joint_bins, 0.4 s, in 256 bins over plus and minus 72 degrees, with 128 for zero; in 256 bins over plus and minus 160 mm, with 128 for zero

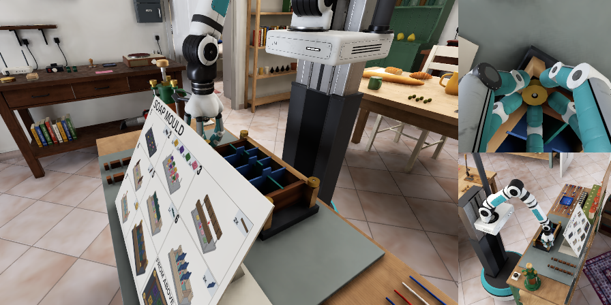R joints -13 45 110 -1 25 -143, 533 108 110, 0 0 -100, -92 40 0, 29, tips 0 -22 147, 22 -7 147, 14 19 147, -13 18 147, -21 -7 147. Torso joints 781. Base. Camera 782 674 441, -43 -74 -52, -86 50 0

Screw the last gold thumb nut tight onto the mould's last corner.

128 128 128 130 127 166 14 128 128 128 129 128 127 128 128 127 129 127 127 129 129 127 128 128 128 128
